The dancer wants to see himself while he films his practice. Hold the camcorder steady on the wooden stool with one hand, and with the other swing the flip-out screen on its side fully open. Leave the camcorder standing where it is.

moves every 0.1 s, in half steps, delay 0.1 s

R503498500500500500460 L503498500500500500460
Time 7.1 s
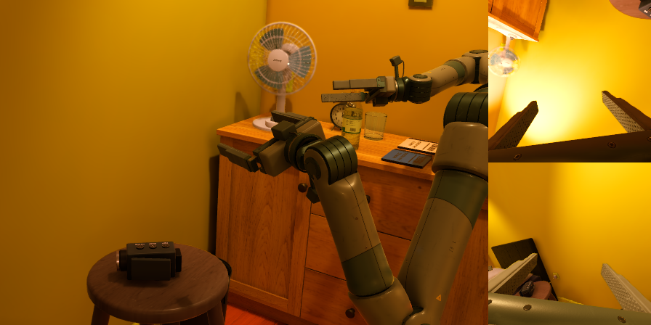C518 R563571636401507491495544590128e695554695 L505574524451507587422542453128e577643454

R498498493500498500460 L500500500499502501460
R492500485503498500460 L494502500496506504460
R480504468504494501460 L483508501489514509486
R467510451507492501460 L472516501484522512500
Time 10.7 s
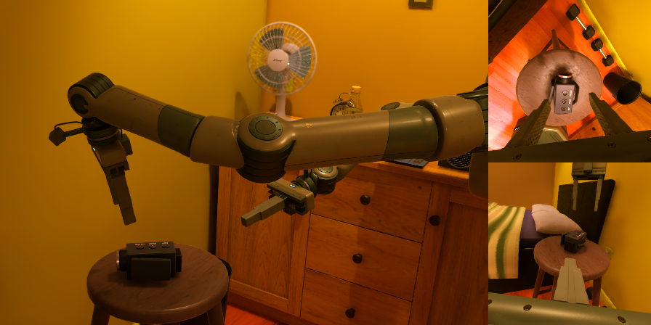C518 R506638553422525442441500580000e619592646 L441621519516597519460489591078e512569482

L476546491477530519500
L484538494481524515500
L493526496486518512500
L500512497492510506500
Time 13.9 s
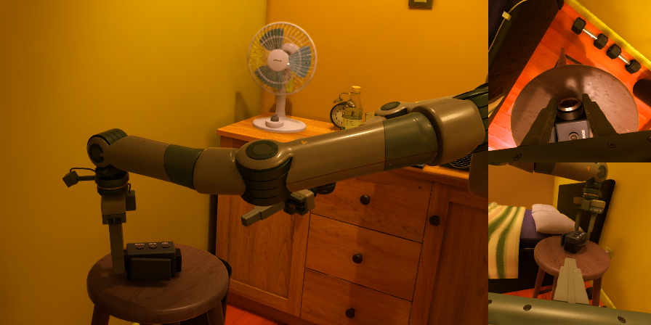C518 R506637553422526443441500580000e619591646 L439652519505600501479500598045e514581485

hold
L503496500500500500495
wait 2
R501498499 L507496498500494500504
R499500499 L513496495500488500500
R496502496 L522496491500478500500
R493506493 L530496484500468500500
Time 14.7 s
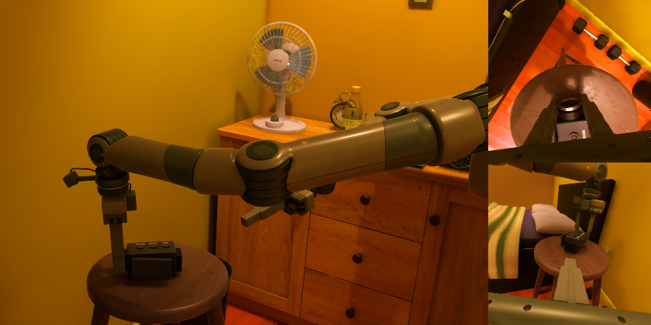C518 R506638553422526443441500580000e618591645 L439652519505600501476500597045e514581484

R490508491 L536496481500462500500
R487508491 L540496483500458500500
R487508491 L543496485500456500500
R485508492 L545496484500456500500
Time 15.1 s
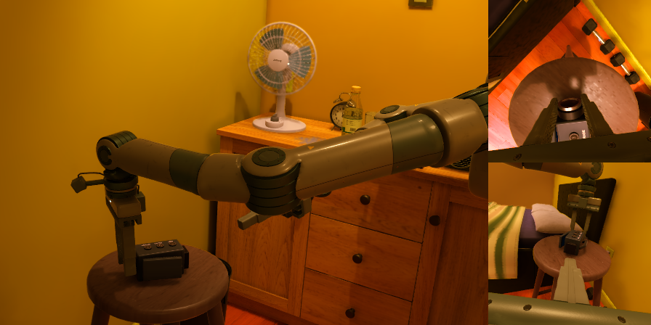C518 R504639552422526442441500580000e618594643 L444652516505600502456500590045e516582474

R488508492 L546496485500456500500
R488508492 L548496487501456499500
R488508492 L549496488501456499500
R487508491 L549496488501456499500
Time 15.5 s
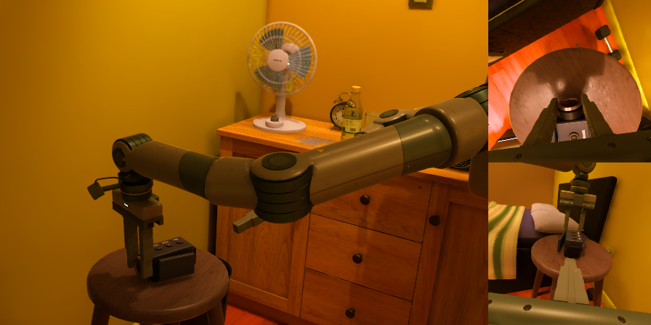C518 R501641550422526442441500580000e617596639 L452652514503600503433500574045e520580463

R487508491 L550496489501458499500
R487508491 L551496492501458499500
R487508494 L554496495501456499500
R487508491 L554496495501456499500
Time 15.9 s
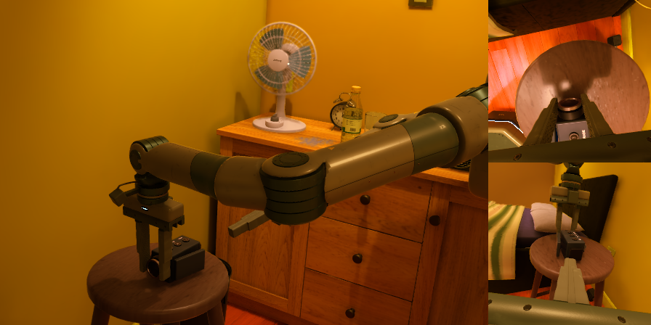C518 R499643549422526442440500580000e616599636 L460652512502600504416500554045e524577454

R487508491 L555496496501456499500
R487508491 L555496499501456499500
R487508494 L557496500501456499500
R488508492 L555496502501458499500
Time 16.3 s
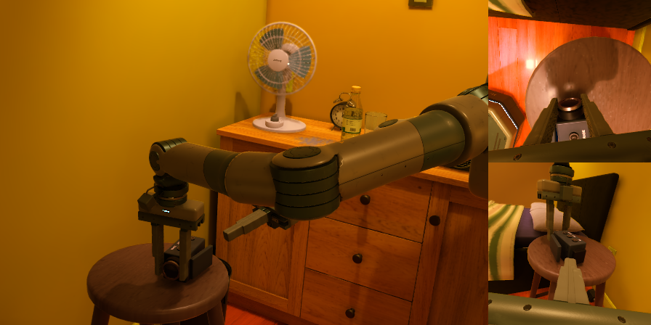C518 R496645547422526442441500580000e615602632 L469652511501600504404500529045e527572447

R488508492 L554496503503458500500
R490506491 L551496503503460500500
R491504495 L543496504501468499500
R494502495 L530496503501478499500
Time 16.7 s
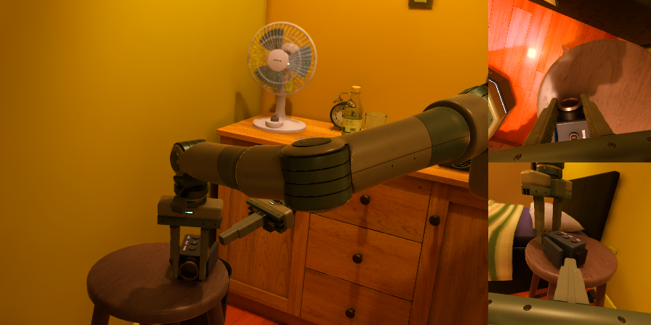C518 R493647546422526442440500580000e615605628 L479652512500600505400499503045e530566442

L516496504
L507496501
hold
hold
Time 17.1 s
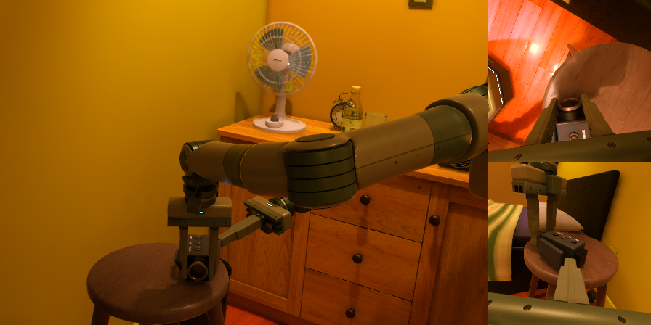C518 R492648545422526443441500580000e615606626 L482652512500600505400500493045e531565441

R495500493503500500500
R488502486
R486502479
R493500480
R505498486
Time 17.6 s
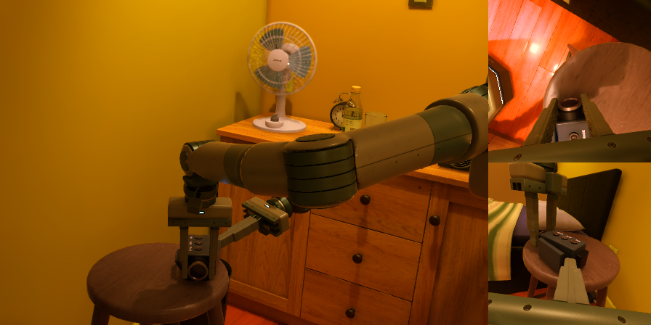C518 R490649543422526443440499580000e613605623 L482652512500600505400500493045e531565441

R518498489
R529496486
R540496480
R550496472
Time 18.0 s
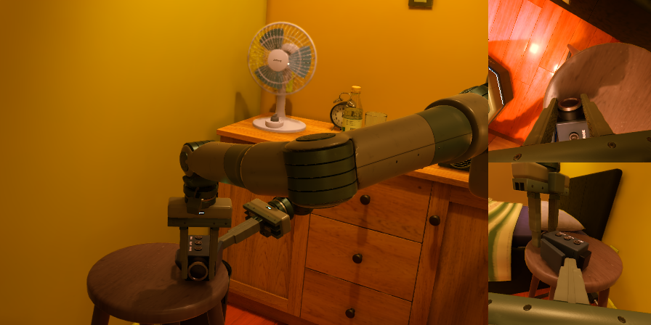C518 R492649542422526443441499581000e613605623 L482652512500600505400500493045e531565441

R558496463
R558496461
R553498457
R546498453
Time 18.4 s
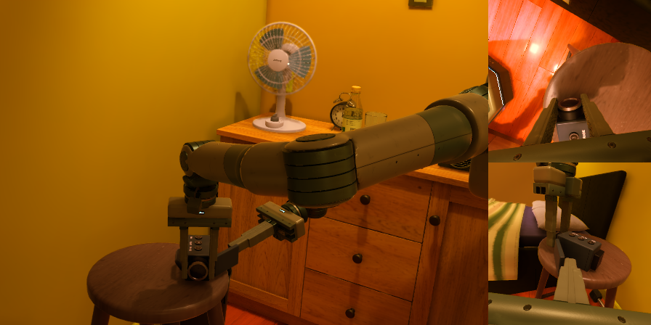C518 R501648536422526443441499581000e613601628 L482652512500600505400500493045e531565441

R537498447
R529498448
R519498452
R512498463
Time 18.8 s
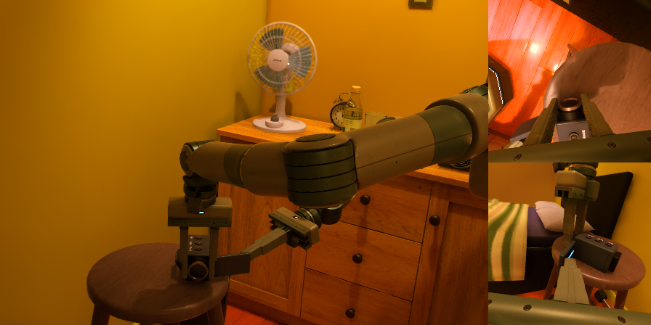C518 R507648527422526443441499581000e611599626 L482652512500600505400500493045e531565441

R507498477
hold
R507496495
R517492505
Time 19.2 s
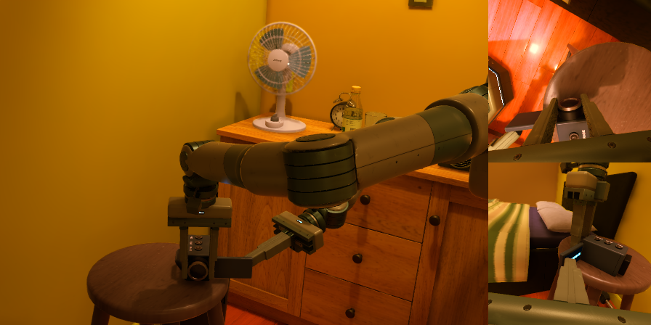C518 R508649523422526443441499581000e610598623 L482652512500600505400500494045e531565441

R525490512
R523490513
hold
hold
